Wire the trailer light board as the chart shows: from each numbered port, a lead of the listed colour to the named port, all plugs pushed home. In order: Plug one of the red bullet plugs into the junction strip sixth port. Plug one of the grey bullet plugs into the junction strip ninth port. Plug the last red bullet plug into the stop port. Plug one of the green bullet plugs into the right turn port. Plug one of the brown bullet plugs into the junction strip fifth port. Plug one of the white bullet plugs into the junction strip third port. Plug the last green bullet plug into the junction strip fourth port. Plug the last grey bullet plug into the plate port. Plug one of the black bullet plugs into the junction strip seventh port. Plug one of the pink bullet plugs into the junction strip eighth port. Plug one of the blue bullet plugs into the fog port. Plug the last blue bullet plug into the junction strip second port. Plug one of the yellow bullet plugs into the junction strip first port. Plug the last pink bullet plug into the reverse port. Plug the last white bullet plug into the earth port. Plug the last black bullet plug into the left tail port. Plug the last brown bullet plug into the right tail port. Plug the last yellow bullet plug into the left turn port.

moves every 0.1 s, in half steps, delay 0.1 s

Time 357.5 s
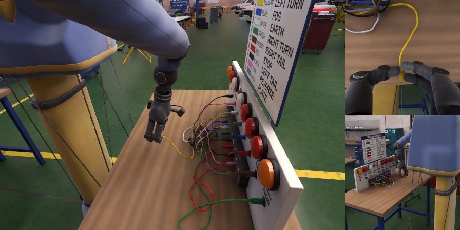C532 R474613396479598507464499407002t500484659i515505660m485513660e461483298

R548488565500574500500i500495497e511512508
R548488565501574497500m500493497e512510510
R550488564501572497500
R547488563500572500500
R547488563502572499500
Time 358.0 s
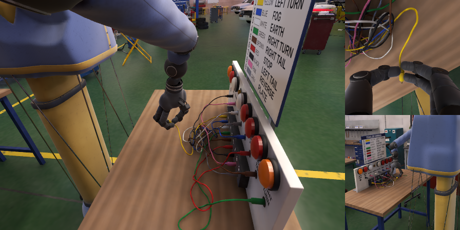C532 R488610412489598518414499449002t500485659i515505659m485513660e467486303

R547488563502572499500e524518524
R548488565499572498500e535516531
R548490565499572498500e541514539
R549490567500574500500e545516546
R549490567500574500500e549514549
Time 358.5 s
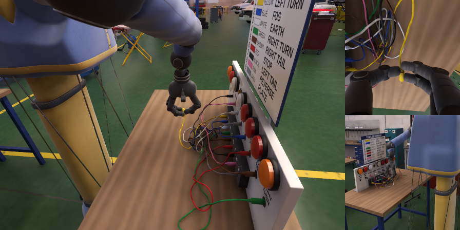C532 R504608431504598520402499520002t500485659i515505659m485513660e480491315

R548490565501572497500e551512557
R550490564499572498500e555512566
R550490564500572500500e558508575
R552490568500574500500e561506585
R551490566499574498500e561502588
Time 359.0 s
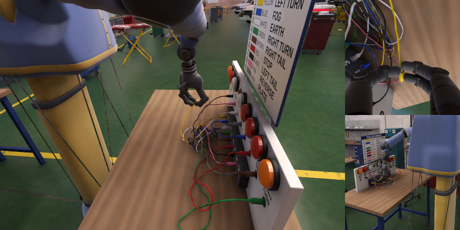C532 R516606446514598515431499572002t500485659i515505659m485513660e493493330

R551490566499572498500e563480598
R553492565499572498500e565462608
R559492568500572500500e562450621
R565492574500570500500e561428631
R569492574500556500500e549434626
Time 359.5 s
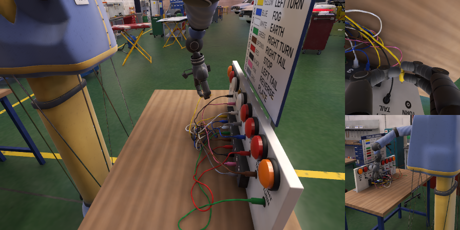C532 R532605462520598503490499600002t500485659i515505659m485513660e510486359

R571494569499536498500e532470598
R558498549500518500500t500507496i500496498e516500560
R543498529t500508495i500495497e508502532
R525500514t500508496i500496498e503506514
R511500508t500505497i500497499m500495498
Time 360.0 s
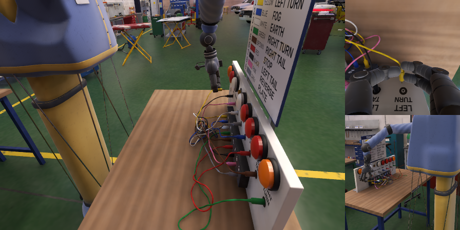C532 R549605477520598496521500598002t500485659i515505659m485513660e518478383

R503498505i500498499
R500498504
hold
hold
hold
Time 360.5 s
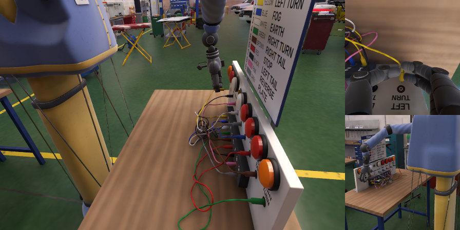C532 R550605477520598496520500598002t500485660i515505660m485513661e518478383

R504496500498502496500
R513496500500504496500
R516496500
R515496499499500498500
R513496500
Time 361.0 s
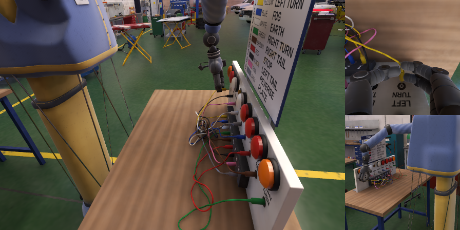C532 R553605476522597496522499598002t500485660i515505660m485513661e518478383

R512498501
R510500502
R507500501
R505500502
R505498502
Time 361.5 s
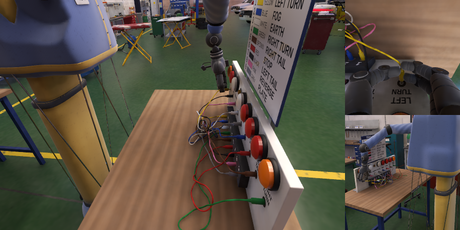C532 R556605476522597495521500598002t500484660i515505660m485513661e518478383

Rt500506497i500497498
Rt500507496m500494498
Ri500496498
Rt500508495i500495497m500493497
Rt500511494i500493496m500491496
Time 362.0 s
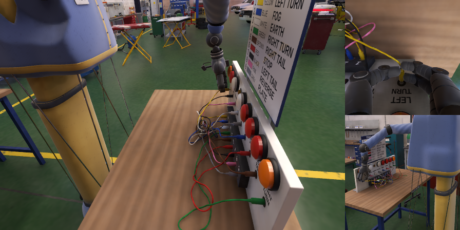C532 R557605476522597495521500598002t500484660i515505660m485513661e518478383

R503498501t500517490i500489493m500486493
R505496502t500521486i500485490m500483490
R507496501t500521485m500482490
Rt500521485
R503498501i500486491
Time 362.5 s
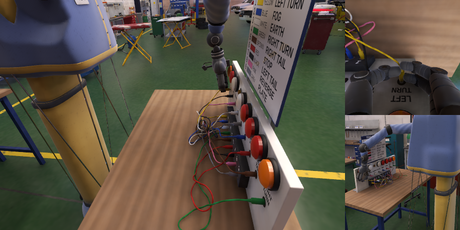C532 R557605476522597496521500598000t500485660i515503659m485513661e518478383

R504498500
R507498501t500522485m500481490
R512498501
R515498499
R520498499499502498500
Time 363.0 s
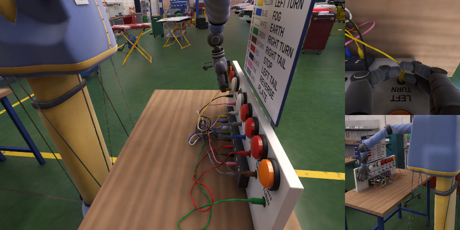C532 R558605476522597496521500598000t500485660i515503660m485513661e518478383

R521498498
R520498499
R520498499500500500500
hold
R515500499t500515489i500493494m500487492
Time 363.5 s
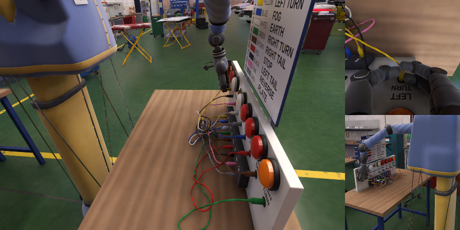C532 R559604476522597495521500598000t500485660i515502660m485513661e518479384

R512500501t500503495i500508498m500499497e501492502
R509500500t500494499i500515500m500507499e501492502
R507498501t500492499i500518501m500509500
R501496502t500492501i500515502m500509501
R495494503t500495501i500507501m500505501
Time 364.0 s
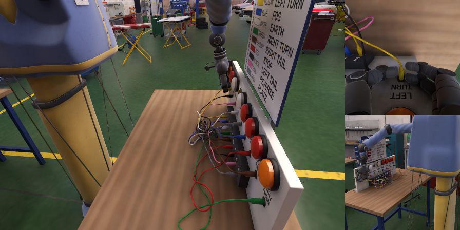C532 R560605475523597495522499598020t500478658i515520660m485520660e518477384

R488492504t500499500i500501500
R480488506t500501500i500499500
R478484505m500499500
R479482502t500501500
R484484504
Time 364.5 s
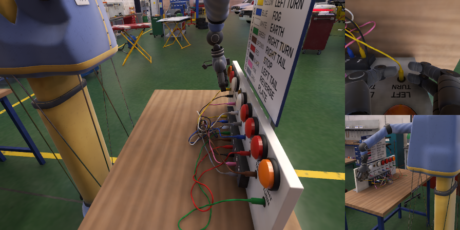C532 R557602476523597495522500598022t500477659i515521660m485522660e518476383

R488490504
R495494503
hold
hold
hold
R491496505t500492500i500509500m500509500
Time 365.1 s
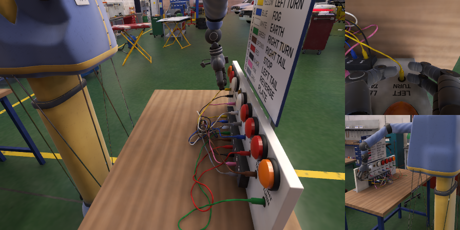C532 R555601476523597495522500598021t500477659i515521660m485521660e518475383

R480492504t500488500i500512500m500512500
R454484502t500490501e501480497
R426476494t500495500e499448498
R408472468e492448472
R402476439e482466437
